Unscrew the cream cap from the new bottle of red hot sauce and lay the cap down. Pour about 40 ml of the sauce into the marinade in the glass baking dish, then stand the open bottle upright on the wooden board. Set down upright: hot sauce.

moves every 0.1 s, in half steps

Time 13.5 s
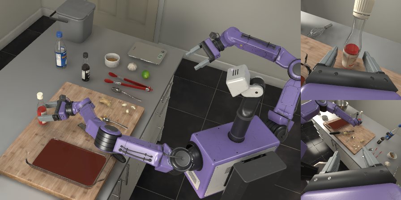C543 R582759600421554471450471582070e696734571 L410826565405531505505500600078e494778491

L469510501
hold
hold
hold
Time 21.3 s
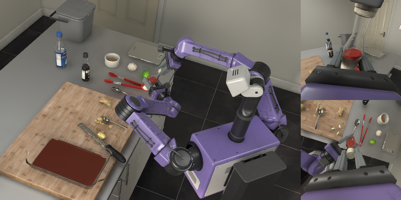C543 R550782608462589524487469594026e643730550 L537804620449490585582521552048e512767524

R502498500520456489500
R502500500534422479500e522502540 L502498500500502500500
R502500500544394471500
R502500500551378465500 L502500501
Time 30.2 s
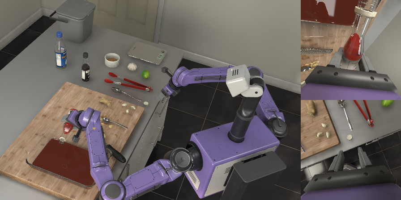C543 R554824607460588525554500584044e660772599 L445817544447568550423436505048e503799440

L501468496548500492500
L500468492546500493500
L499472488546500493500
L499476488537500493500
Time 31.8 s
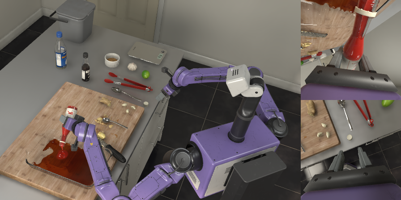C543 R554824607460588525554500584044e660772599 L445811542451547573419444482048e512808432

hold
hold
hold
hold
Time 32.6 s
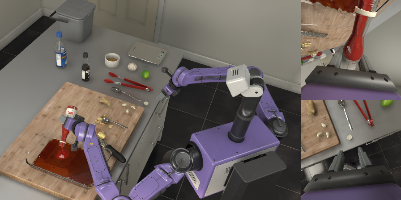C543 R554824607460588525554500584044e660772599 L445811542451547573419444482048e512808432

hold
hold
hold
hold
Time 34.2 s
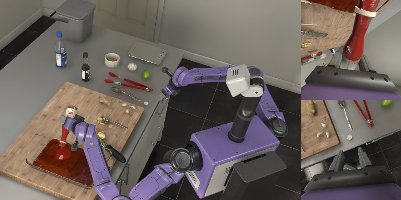C543 R554824607460588525554500584044e660772599 L445811542451547573419444482048e512808432

hold
hold
hold
hold
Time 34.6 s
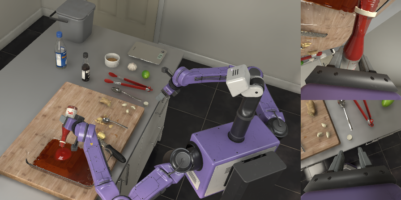C543 R554824607460588525554500584044e660772599 L445811542451547573419444482048e512808432

hold
hold
hold
hold
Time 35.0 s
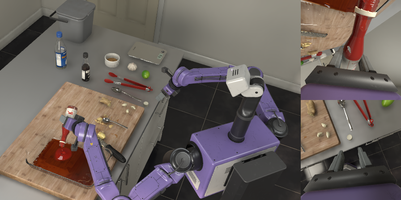C543 R554824607460588525554500584044e660772599 L445811542451547573419444482048e512808432

hold
hold
hold
hold
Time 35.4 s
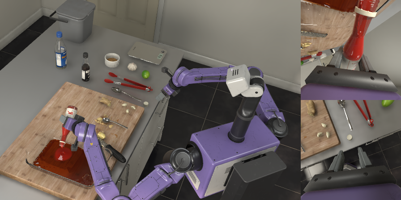C543 R554824607460588525554500584044e660772599 L445811542451547573419444482048e512808432

hold
hold
hold
hold
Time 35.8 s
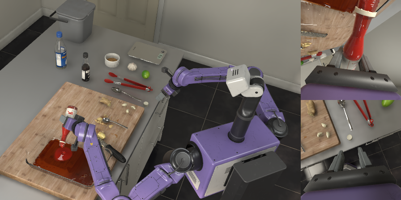C543 R554824607460588525554500584044e660772599 L445811542451547573419444482048e512808432

hold
hold
hold
hold
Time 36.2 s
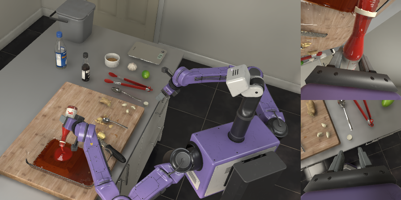C543 R554824607460588525554500584044e660772599 L445811542451547573419444482048e512808432

hold
hold
hold
hold
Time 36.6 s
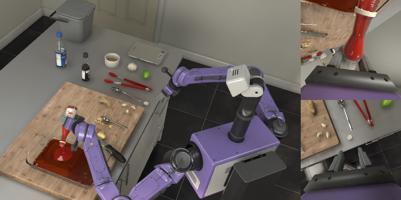C543 R554824607460588525554500584044e660772599 L445811542451547573419444482048e512808432

hold
hold
hold
hold
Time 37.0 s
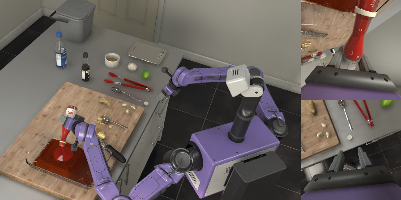C543 R554824607460588525554500584044e660772599 L445811542451547573419444482048e512808432

hold
hold
hold
hold
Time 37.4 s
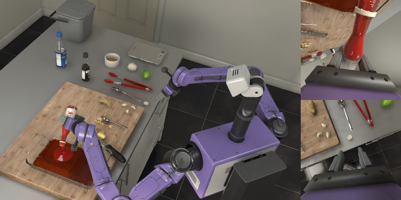C543 R554824607460588525554500584044e660772599 L445811542451547573419444482048e512808432

hold
hold
hold
hold
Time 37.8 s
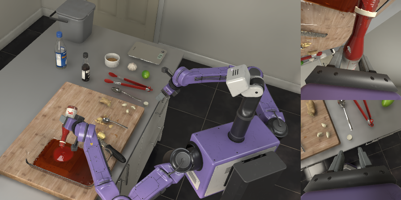C543 R554824607460588525554500584044e660772599 L445811542451547573419444482048e512808432

hold
hold
hold
hold
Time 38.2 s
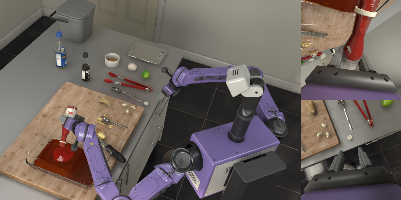C543 R554824607460588525554500584044e660772599 L445811542451547573419444482048e512808432

hold
L501508506482500502500
L503520512464500505500
L504532516445500509500
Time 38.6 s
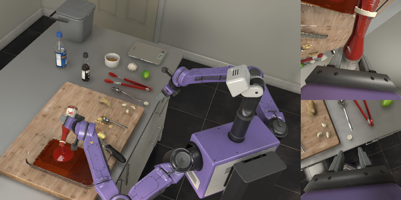C543 R554824607460588525554500584044e660772599 L445812543451552570420442486048e510806433

L503540514433500512500
L501538506427500514500
L501530498425500514500
L500514490425500514500
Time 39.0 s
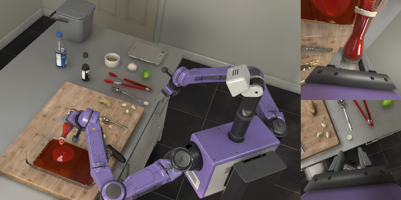C543 R554824607460588525554500584044e660772599 L445818544446571546424436510048e502798442

L499494486425500514500
L494474493429508520500
L486460503434516526500
L478452520440528533500
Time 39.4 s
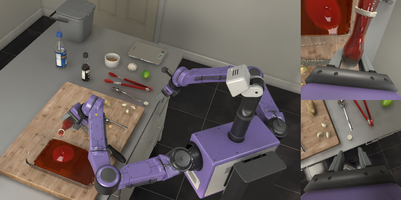C543 R554824607460588525554500584044e660772599 L444816543440578518431438538048e496791453

L471450534445534536500
L466456545449538537500
L463464552450540539500
L460474557450542539500
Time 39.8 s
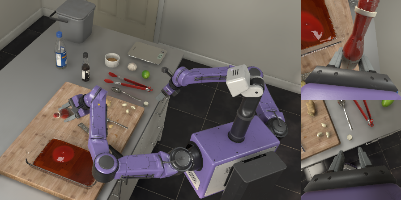C543 R554824607460588525554500584044e660772599 L439809549427568508454443568048e494786463

L461482561450542541500
L459494561450542539500
L461504561450542539500
L464518556450542539500
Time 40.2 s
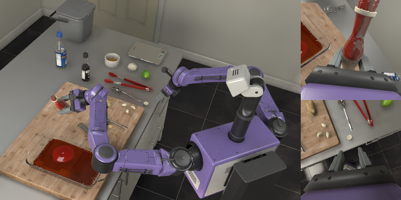C543 R554824607460588525554500584044e660772599 L432807559416553509484459590048e493784471

L471532548450542539500
L478546538450544539500
L486556526451542537500
L492568516460534530500
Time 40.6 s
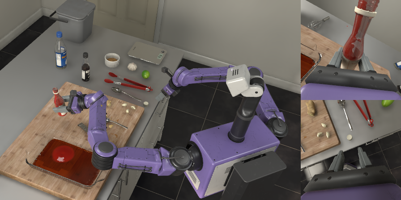C543 R554824608460588525554500584044e660772599 L428814566409538517512486598048e492785475

L498572507472524521500
L500568502484514512500
L502552501
L502536500
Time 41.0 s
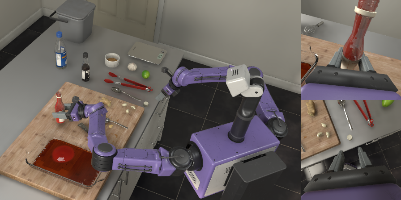C543 R554824607460588525554500584044e660772599 L427824567408531522523500597048e492787475

L502520500
hold
hold
hold
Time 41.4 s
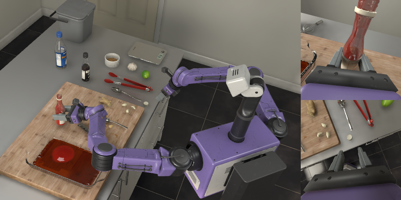C543 R554824607460588525554500584044e660772599 L428827567408531522524500597048e492787475

hold
hold
L500502500e500506498
Le500508498
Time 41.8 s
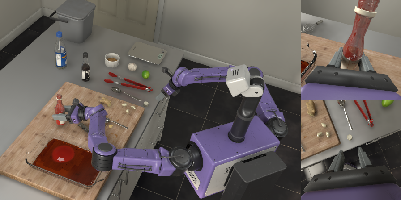C543 R554824607460588525554500584044e660772599 L428827567408531522523500597048e492787475

hold
hold
hold
hold
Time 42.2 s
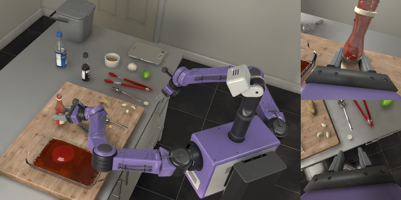C543 R554824607460588525554500584044e660772599 L428827567408531522523500597048e492788475

hold
hold
hold
hold
